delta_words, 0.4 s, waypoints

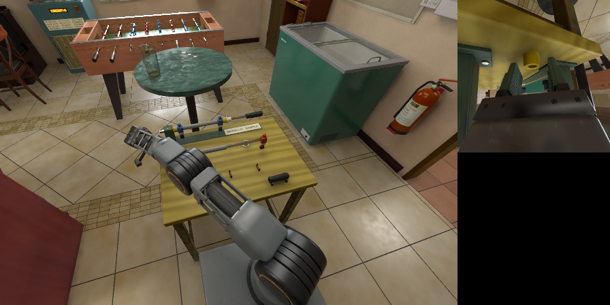R -285 663 581, 31 87 39, -78 0 62, 48. Camera 692, 0 75 66, 100 0 0

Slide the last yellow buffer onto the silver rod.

R down 7 close 47
